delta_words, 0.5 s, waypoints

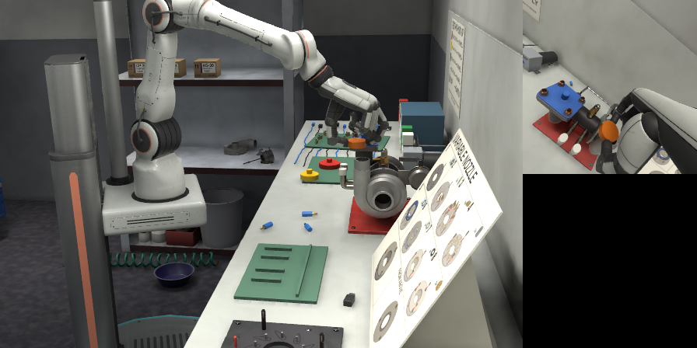R 230 422 1559, 6 100 1, 99 -6 -9, 24, tips 24 35 154, 24 96 156, 9 64 89, -15 61 80, -31 59 72. Base. Camera 1450, -1 30 95, 100 3 0

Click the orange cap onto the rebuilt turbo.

R right 8 down 14 near 30 tipnear 1 close 15t501509498i502490496m500500500r500500500l501500500 B500500500
